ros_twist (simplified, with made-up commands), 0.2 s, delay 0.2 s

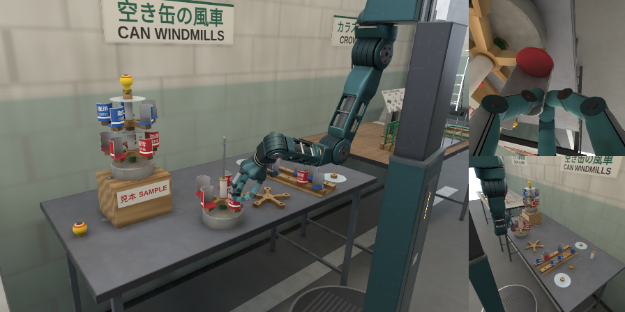R 310 398 141, 35 32 -88, -67 74 0, 0, tips 0 -12 153, 6 3 151, -6 3 153. Base. Camera -387 1195 643, 63 -71 -32, -74 -67 2

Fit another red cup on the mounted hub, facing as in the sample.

twist: {linear: {x: 0.000, y: 0.000, z: 0.000}, angular: {x: 0.00, y: 0.00, z: 0.00}}
gripper: {position: 0.011}
thumb: {thumb_x: 0.000, thumb_y: -0.023, thumb_z: -0.005}
index: {index_x: 0.024, index_y: 0.015, index_z: 0.001}
middle: {middle_x: -0.035, middle_y: 0.021, middle_z: -0.003}
cmd_vel: {linear: {x: 0.000, y: 0.000}, angular: {z: 0.00}}
